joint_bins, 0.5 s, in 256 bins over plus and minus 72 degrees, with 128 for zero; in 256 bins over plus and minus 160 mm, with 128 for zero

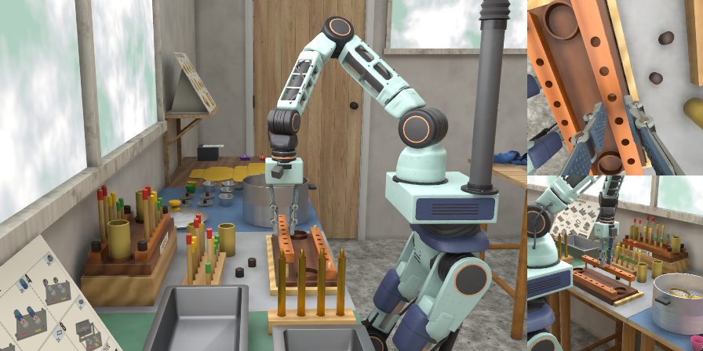R joints 38 45 63 124 -57 49 -29, 414 87 108, -1 0 -100, 100 1 -1, 27. Torso joints 386. Base. Camera 490 1442 541, -2 -98 -21, -100 2 0

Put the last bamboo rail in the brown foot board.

122 131 120 128 121 123 134 35 128 128 128 128
